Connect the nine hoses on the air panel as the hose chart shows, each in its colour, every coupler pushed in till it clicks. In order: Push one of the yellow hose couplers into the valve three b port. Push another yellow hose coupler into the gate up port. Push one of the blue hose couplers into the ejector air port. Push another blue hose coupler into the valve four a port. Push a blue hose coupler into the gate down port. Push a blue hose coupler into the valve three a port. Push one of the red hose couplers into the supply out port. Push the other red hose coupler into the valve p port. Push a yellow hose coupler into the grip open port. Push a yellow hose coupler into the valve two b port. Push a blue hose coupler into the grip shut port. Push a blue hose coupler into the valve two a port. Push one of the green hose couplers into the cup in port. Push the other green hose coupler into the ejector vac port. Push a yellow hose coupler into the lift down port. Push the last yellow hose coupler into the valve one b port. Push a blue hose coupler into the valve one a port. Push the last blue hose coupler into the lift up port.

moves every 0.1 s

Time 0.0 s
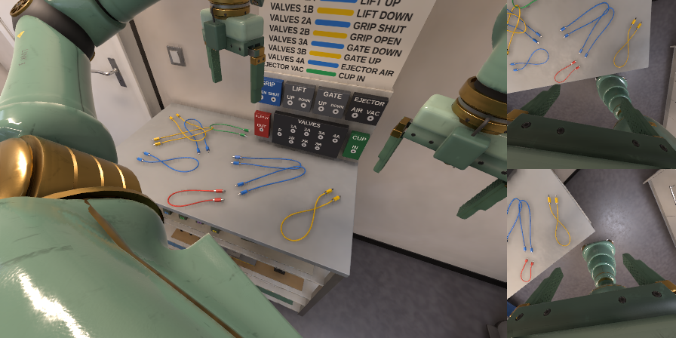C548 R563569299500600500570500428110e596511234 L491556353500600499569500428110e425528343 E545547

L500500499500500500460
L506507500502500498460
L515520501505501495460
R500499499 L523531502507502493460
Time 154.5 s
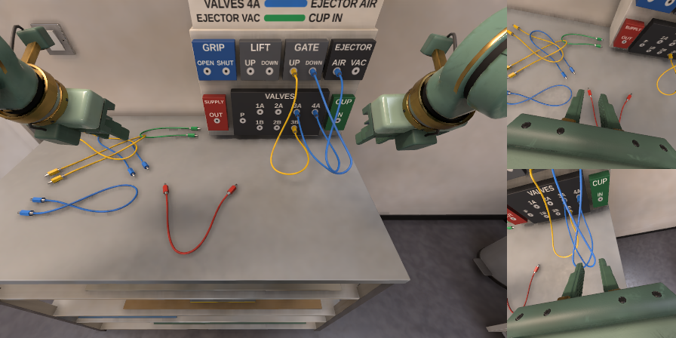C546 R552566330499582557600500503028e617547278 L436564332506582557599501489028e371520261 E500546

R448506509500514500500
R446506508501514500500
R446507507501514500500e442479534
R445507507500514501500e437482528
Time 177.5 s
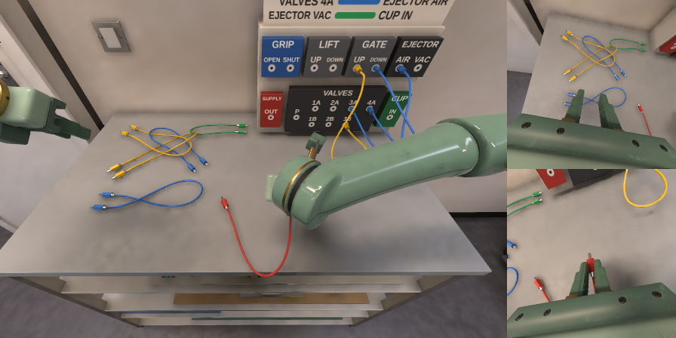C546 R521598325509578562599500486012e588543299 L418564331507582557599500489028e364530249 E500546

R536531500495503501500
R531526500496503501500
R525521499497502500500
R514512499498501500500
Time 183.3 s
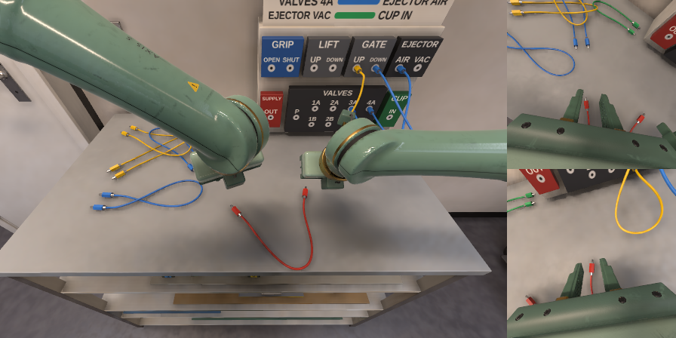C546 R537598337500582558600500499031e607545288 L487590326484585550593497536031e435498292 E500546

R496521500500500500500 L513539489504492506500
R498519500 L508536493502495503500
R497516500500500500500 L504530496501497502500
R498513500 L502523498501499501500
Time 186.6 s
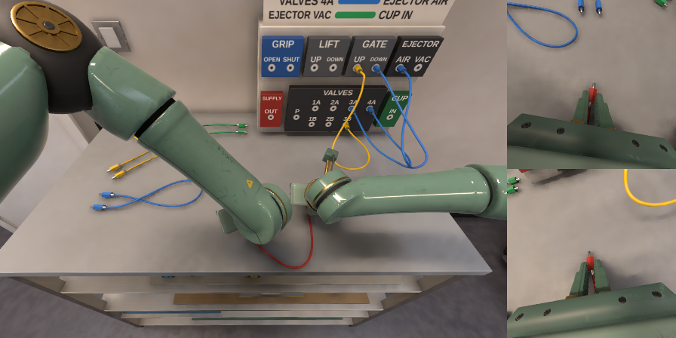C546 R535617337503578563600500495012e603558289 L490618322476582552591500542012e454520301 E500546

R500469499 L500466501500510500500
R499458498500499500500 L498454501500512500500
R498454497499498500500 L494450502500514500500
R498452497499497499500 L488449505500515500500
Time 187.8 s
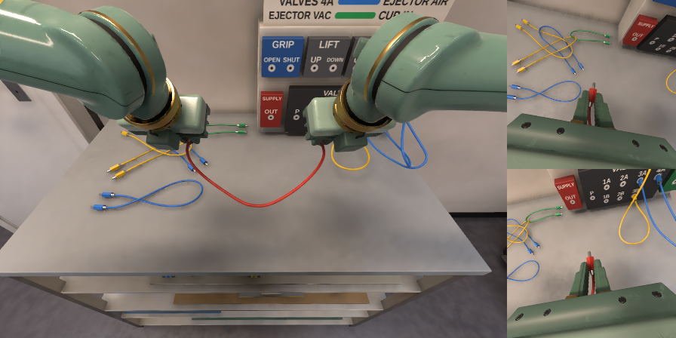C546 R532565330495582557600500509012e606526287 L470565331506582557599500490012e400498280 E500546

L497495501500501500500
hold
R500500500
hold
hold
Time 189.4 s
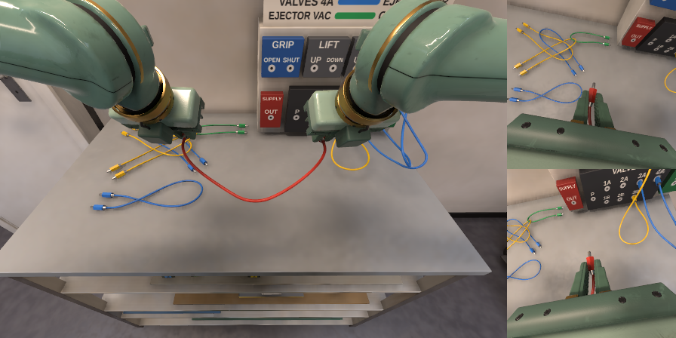C546 R531564330495582557600500509012e606525287 L470564331507582557599500489012e399499280 E500546

B514495500
B518494501
B519494501
B520493500
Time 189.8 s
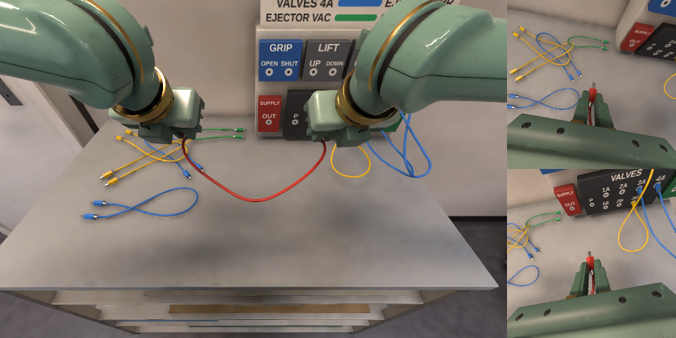C546 R531564330495582557600500509012e606525288 L469564331506582557599500489012e399499280 E500546

B519493500
B516494500
B512496500
B507498501
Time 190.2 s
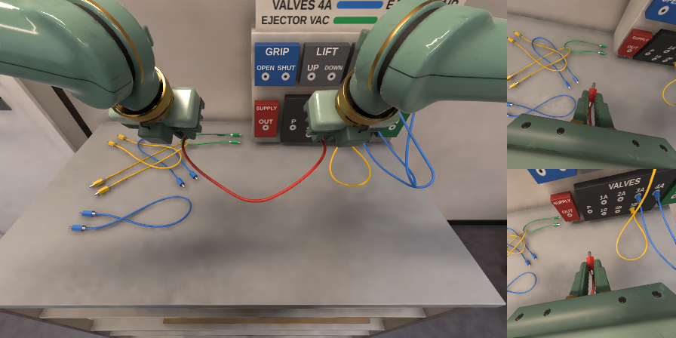C546 R531564330495582557600500509012e606525286 L469564331506582557599500489012e399499279 E500546

hold
hold
R500499499
hold
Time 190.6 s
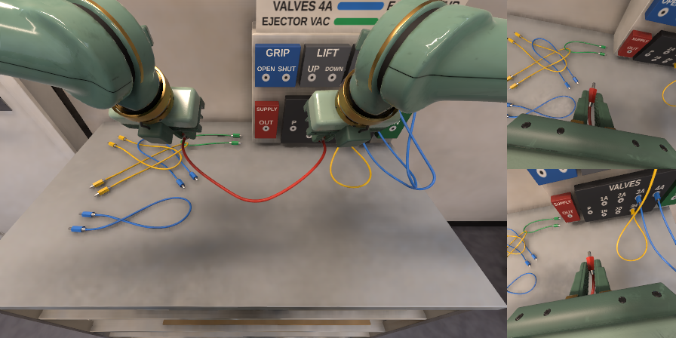C546 R531564330495582557600500509012e606525287 L470564331506582557599500489012e399499279 E500546

hold
hold
hold
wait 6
R499501518500502500500 L503502508
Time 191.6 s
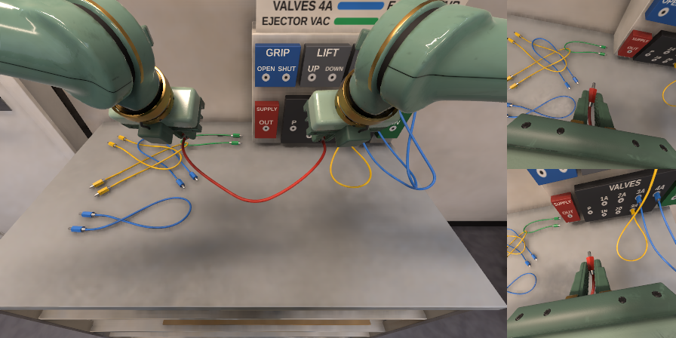C546 R531564331495582557600500509012e606525287 L470564332506582557599500489012e399499279 E500546

R499504537500505500500 L507505517
R499512547500505500500 L509507524
R499520550501505500500 L510507525
R499529547501504500500 L511507525
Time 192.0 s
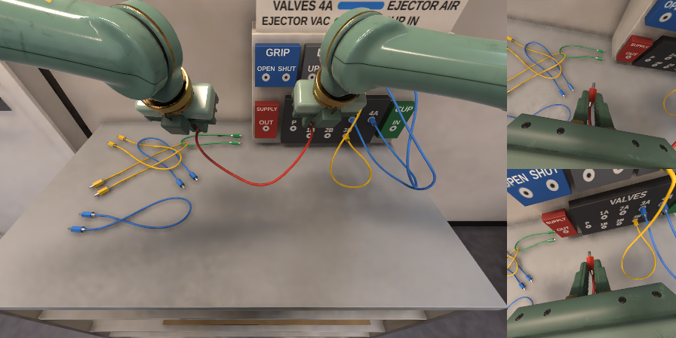C546 R531571352500583556600500500012e599531292 L474568342506582556599500489012e404502285 E500546

R499538541501503500500 L510507525501499500500
R500543535 L509507523
R500544530 L509506521
R500538527 L508504518
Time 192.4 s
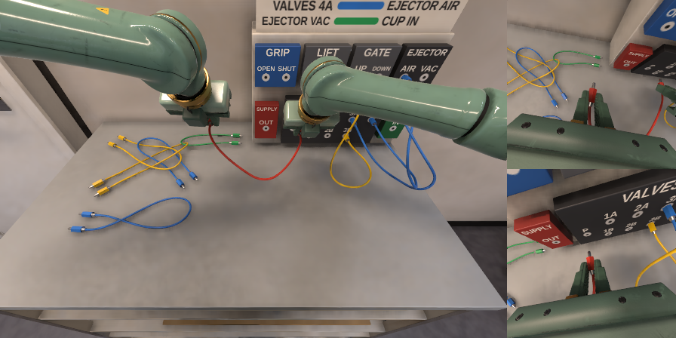C546 R531590367501583556600500498012e593543297 L478571352506582557599500490012e411506291 E500546

R500532525 L506503516
R500524523 L505503513
R501516520 L505503511
R500507511 L503502506
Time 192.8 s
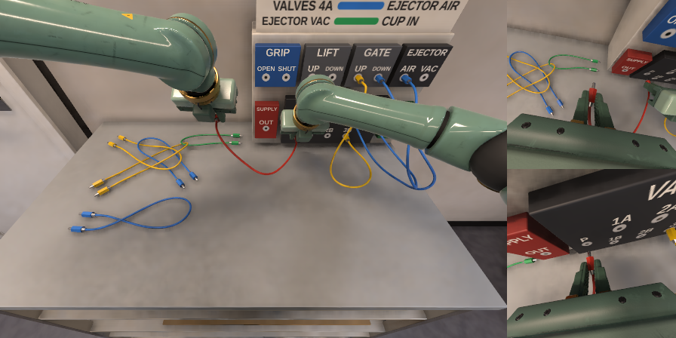C546 R531599376501582557600500498012e587550299 L481573358506582557599500490012e415508294 E500546

R500502503
hold
R500499499
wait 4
L500498499
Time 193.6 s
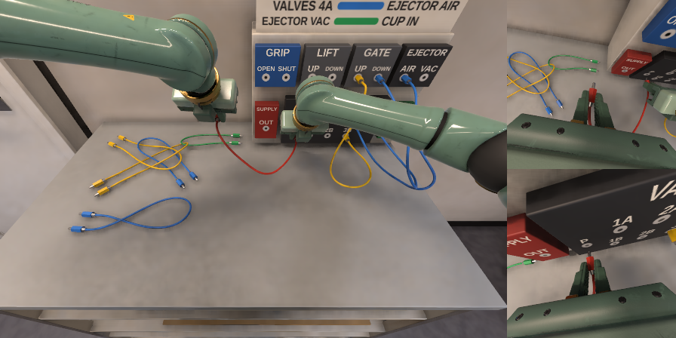C546 R531599377501582557600500499012e587551299 L481573358506582557599500490012e415509294 E500546

hold
hold
hold
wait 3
R500499501502499500500
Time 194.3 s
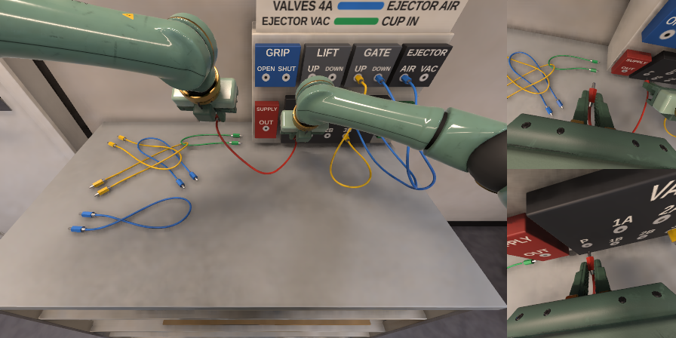C546 R531599377501582558600500499012e587551299 L481572358506582557599500490012e415509294 E500546

R499499504505499500500
R499499506507499500500
R500499506505499500500
R500499505
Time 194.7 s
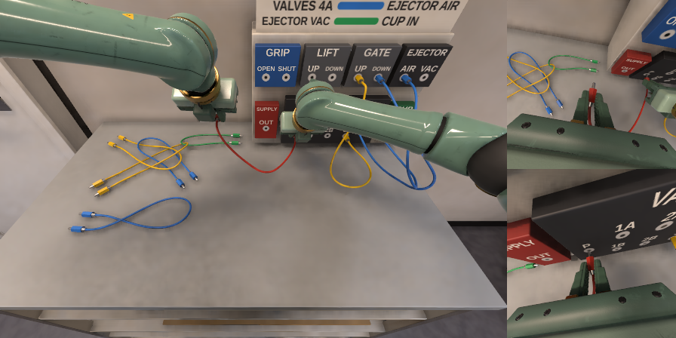C546 R531599379500578563600500500012e587552298 L481572358506582557599500490012e415509294 E500546

R500499505
R500499505
R500499506
R500499507
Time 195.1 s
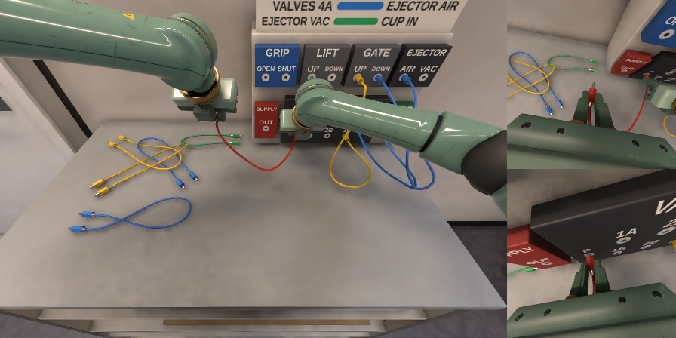C546 R531599382500578563600500500012e586552299 L481572358506582557599500490012e415509294 E500546

R500499507
R500499508
R500499508 L500500501
hold
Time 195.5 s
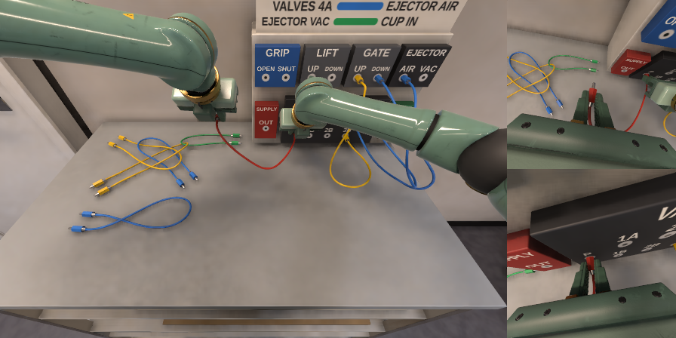C546 R531599383500578562600500500012e585552300 L481572358506582557599500490012e415509294 E500546

R500499503
R500499501
R500499500
hold
hold
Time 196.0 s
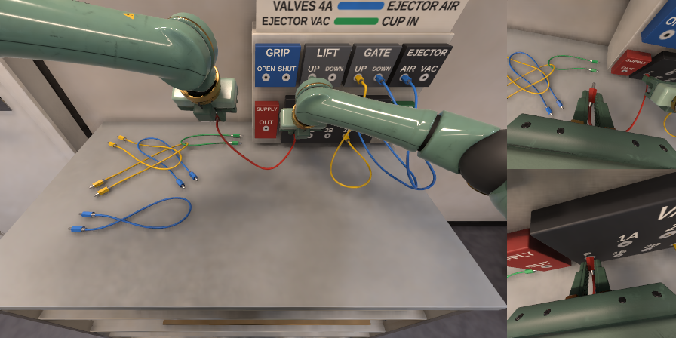C546 R531599383500578563600500500012e585553299 L481572358506582557599500490012e415509294 E500546

hold
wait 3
R499499500501500500516
hold
hold
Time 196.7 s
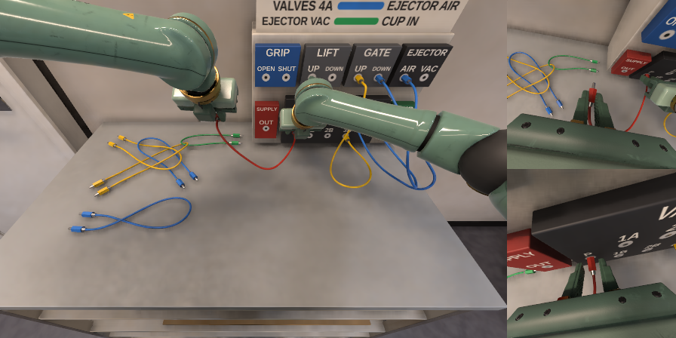C546 R531599383500577564600500500028e585553299 L481572358506582557599500490012e415509294 E500546

hold
R500493496
R500480488
R501468480e514480497
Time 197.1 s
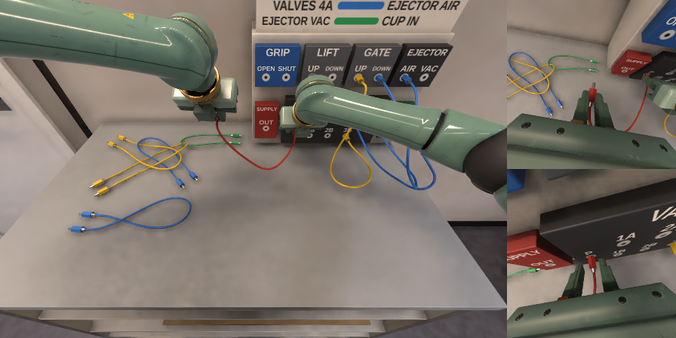C546 R531595381500577564600500500028e587551299 L481572358506582557599500490012e415509294 E500546

R500461475
R500457473
R501455472
R504456470499500500500
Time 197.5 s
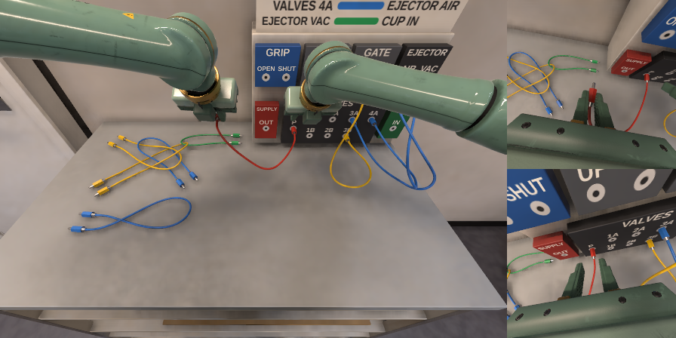C546 R531577369500577564600500500028e594540296 L481572358506582557599500490012e415509294 E500546

R509459468
R517466467498499500500 L507498498500499500500
R527476466497498499500 L522495495500498500500
R536487466497498499500 L536492493500497500500
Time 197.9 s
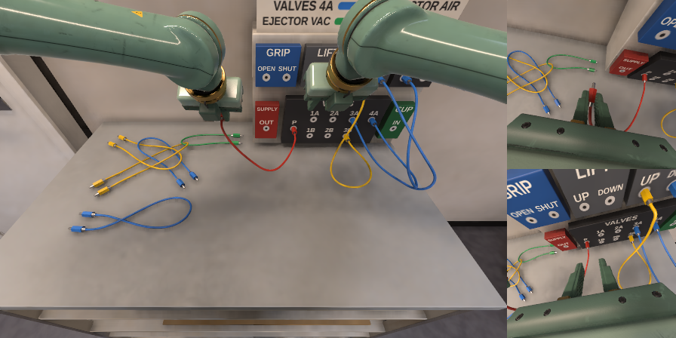C546 R538562355499578563600500502028e604531290 L485572357505582557600500491012e419508295 E500546

R541496466497498500500 L545491492500497500500
R541501466497497500500 L548497494500497500500
R538503468497497500500 L546508501501496500500
R534504472497498500500 L537522510501497500500e542516508
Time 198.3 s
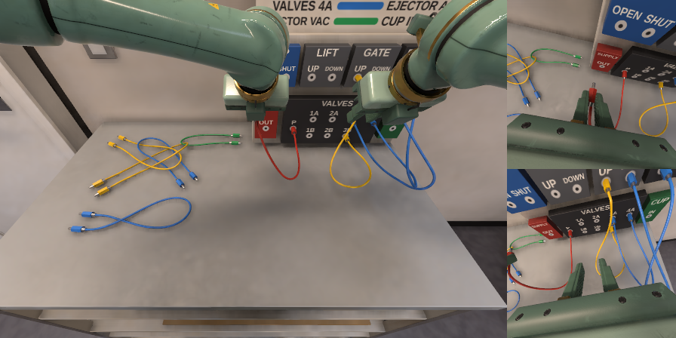C546 R555562341496580560600500506028e620533274 L505571355501582557600500497012e439507297 E500546

R530505475497499499500 L521535519e529525510
R525504478497499499500 L508541524500500499500
R520503483498498500500 L502541525
R515502488 L499537525501500500500
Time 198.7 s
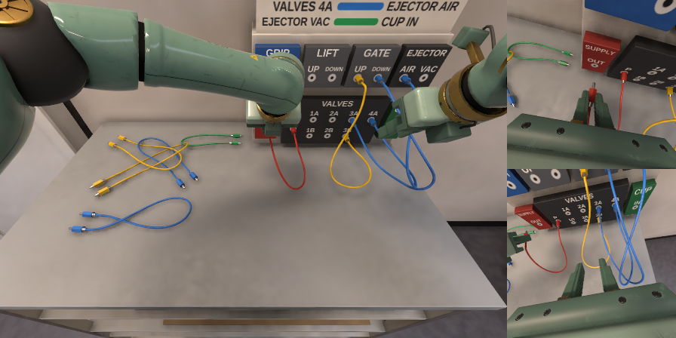C546 R566564332495581558600500508028e629535261 L511586363501582557600500499012e450520302 E500546

R508501493 L499531524
L499524522
L497518521
L498511516
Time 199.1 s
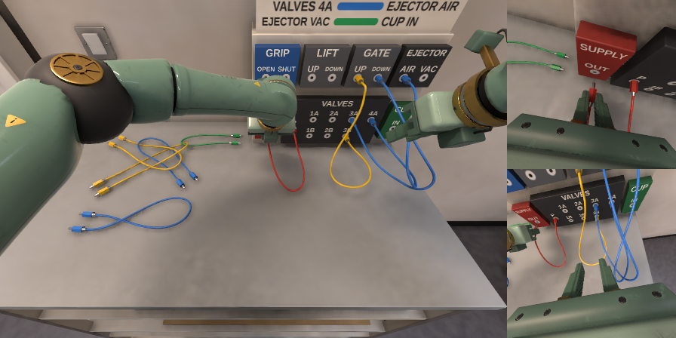C546 R569564330494582557600500509028e631536258 L512600375501582557600500499012e454532303 E500546

hold
L499501501
hold
hold
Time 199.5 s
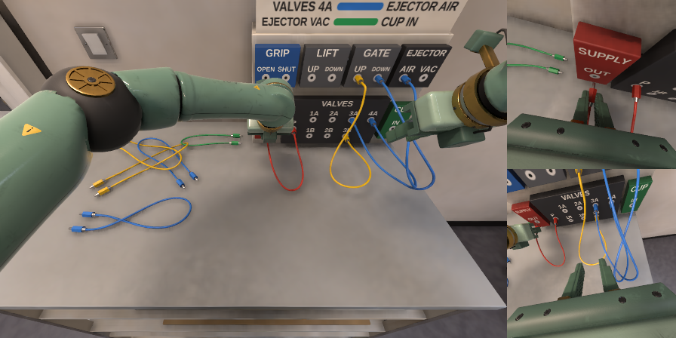C546 R569564330495582557600500509028e630536259 L511601377501582558600500499012e455535303 E500546

L499499500
hold
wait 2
L500499501
L499499503
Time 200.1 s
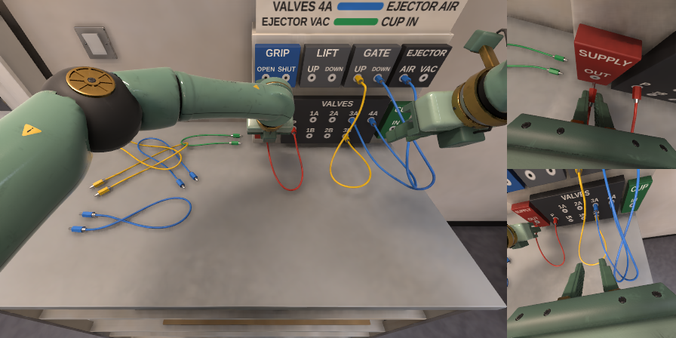C546 R569564330495582557600500509028e630536259 L511601377501582558600500499012e455535303 E500546

L499500504501501500500
L499500505
L499499506
L500499505
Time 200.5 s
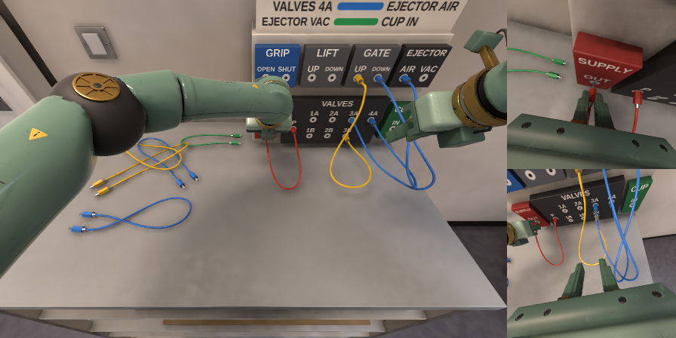C546 R569564330495582557600500509028e630536259 L511601380501581558600500498012e456536303 E500546

L500500505501500500500
L500499505
L499499506
L499499507
